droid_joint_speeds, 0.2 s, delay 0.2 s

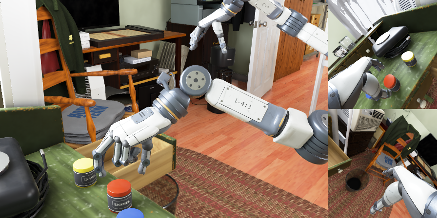R joints 117 3 -77 58 -105 95 -127, 530 31 1001, 0 0 -100, 100 0 0, 96, tips 15 -12 123, 21 106 124, 4 106 125, -13 107 122, -28 104 102. L joints 72 78 -45 67 48 -71 34, 465 629 870, 15 15 -98, -62 -76 -21, 67, tips 15 -6 125, 24 -88 126, 7 -88 125, -10 -40 66, -21 -39 60. Torso joints 352. Camera 132 1062 1217, 45 -81 -38, -87 -49 1

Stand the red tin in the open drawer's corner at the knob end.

[0.00, 0.00, 0.00, 0.00, 0.00, 0.00, 0.00, 0.00, 0.000, 0.000, 0.000, 0.000, 0.000, 0.000, 0.000, 0.000, 0.000, 0.000, 0.000, 0.000, 0.000, 0.000, 0.000, 0.70, -0.54, -0.06, -1.16, -0.30, -0.11, -0.62, 0.30, 0.000, 0.000, 0.000, 0.000, 0.000, 0.000, 0.000, 0.000, 0.000, 0.000, 0.000, 0.000, 0.000, 0.000, 0.000, 0.000]
